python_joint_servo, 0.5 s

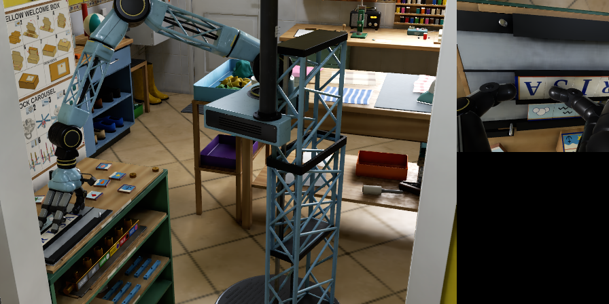R joints -40 61 23 93 -34 27 -26, 439 620 31, -3 12 -99, -29 95 12, 49, tips 0 -37 158, 30 121 160, 0 35 161, -30 119 162. Torso joints 687. Base. Camera -979 1642 978, 55 -74 -40, -80 -59 -1
arm.servo_j([-0.696, 1.072, 0.410, 1.629, -0.589, 0.475, -0.448])
arm.gripper.move(0.049)
arm.move_thumb(0.000, -0.037, 0.158)
arm.move_index(0.030, 0.121, 0.160)
arm.move_middle(0.000, 0.035, 0.161)
arm.move_ring(-0.030, 0.119, 0.162)
torso.move(0.687)
base.move(0.000, 0.000, 0.000)

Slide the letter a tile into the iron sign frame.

arm.servo_j([-0.693, 1.058, 0.416, 1.634, -0.584, 0.481, -0.449])
arm.move_index(0.030, 0.120, 0.160)
arm.move_middle(0.000, 0.035, 0.160)
arm.move_ring(-0.030, 0.123, 0.158)
